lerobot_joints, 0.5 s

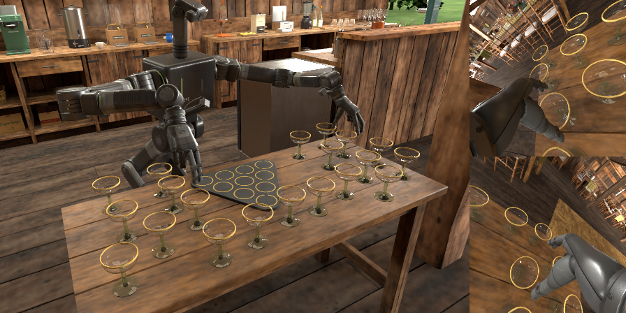R joints 113 75 -101 113 -117 77 -115, 495 -398 947, -1 0 -100, 90 -43 -1, 96, tips 15 -12 123, 23 106 124, 6 106 125, -10 40 66, -21 39 59. L joints 75 52 -59 75 62 -65 20, 643 380 872, -1 0 -100, -100 0 1, 96, tips 15 12 123, 23 -106 124, 6 -106 125, -10 -40 66, -21 -39 60. Torso joints 220. Base. Camera 1185 -998 1423, -59 68 -43, 76 64 -2
{"right_j1.pos": 113.5, "right_j2.pos": 75.2, "right_j3.pos": -100.6, "right_j4.pos": 112.7, "right_j5.pos": -116.7, "right_j6.pos": 77.0, "right_j7.pos": -114.7, "right_grip.pos": 100, "right_thumb_x.pos": 15.0, "right_thumb_y.pos": -12.3, "right_thumb_z.pos": 123.0, "right_index_x.pos": 23.2, "right_index_y.pos": 105.5, "right_index_z.pos": 124.3, "right_middle_x.pos": 6.1, "right_middle_y.pos": 106.3, "right_middle_z.pos": 125.3, "right_ring_x.pos": -10.0, "right_ring_y.pos": 40.3, "right_ring_z.pos": 66.4, "right_little_x.pos": -21.4, "right_little_y.pos": 38.7, "right_little_z.pos": 59.5, "left_j1.pos": 74.7, "left_j2.pos": 51.6, "left_j3.pos": -58.7, "left_j4.pos": 74.6, "left_j5.pos": 61.6, "left_j6.pos": -64.5, "left_j7.pos": 19.6, "left_grip.pos": 100, "left_thumb_x.pos": 15.1, "left_thumb_y.pos": 12.3, "left_thumb_z.pos": 123.0, "left_index_x.pos": 23.2, "left_index_y.pos": -105.6, "left_index_z.pos": 124.3, "left_middle_x.pos": 5.9, "left_middle_y.pos": -106.2, "left_middle_z.pos": 125.3, "left_ring_x.pos": -9.7, "left_ring_y.pos": -40.4, "left_ring_z.pos": 66.4, "left_little_x.pos": -21.0, "left_little_y.pos": -38.7, "left_little_z.pos": 60.0, "t1.pos": 219.8, "forward.pos": 0.0, "left.pos": 0.0, "turn_left.pos": 0.0}

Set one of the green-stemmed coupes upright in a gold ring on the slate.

{"right_j1.pos": 108.0, "right_j2.pos": 79.9, "right_j3.pos": -100.0, "right_j4.pos": 95.2, "right_j5.pos": -116.7, "right_j6.pos": 67.3, "right_j7.pos": -126.4, "right_grip.pos": 100, "right_thumb_x.pos": 14.9, "right_thumb_y.pos": -12.0, "right_thumb_z.pos": 123.1, "right_index_x.pos": 22.6, "right_index_y.pos": 105.6, "right_index_z.pos": 124.3, "right_middle_x.pos": 5.4, "right_middle_y.pos": 106.3, "right_middle_z.pos": 125.3, "right_ring_x.pos": -10.1, "right_ring_y.pos": 40.5, "right_ring_z.pos": 66.4, "right_little_x.pos": -21.1, "right_little_y.pos": 38.6, "right_little_z.pos": 59.3, "left_j1.pos": 74.6, "left_j2.pos": 51.5, "left_j3.pos": -58.7, "left_j4.pos": 74.4, "left_j5.pos": 61.4, "left_j6.pos": -64.2, "left_j7.pos": 19.6, "left_grip.pos": 100, "left_thumb_x.pos": 15.1, "left_thumb_y.pos": 12.0, "left_thumb_z.pos": 123.1, "left_index_x.pos": 22.6, "left_index_y.pos": -105.7, "left_index_z.pos": 124.2, "left_middle_x.pos": 5.5, "left_middle_y.pos": -106.2, "left_middle_z.pos": 125.3, "left_ring_x.pos": -9.8, "left_ring_y.pos": -40.5, "left_ring_z.pos": 66.2, "left_little_x.pos": -21.4, "left_little_y.pos": -38.9, "left_little_z.pos": 60.6, "t1.pos": 219.8, "forward.pos": 0.0, "left.pos": 0.0, "turn_left.pos": 0.0}
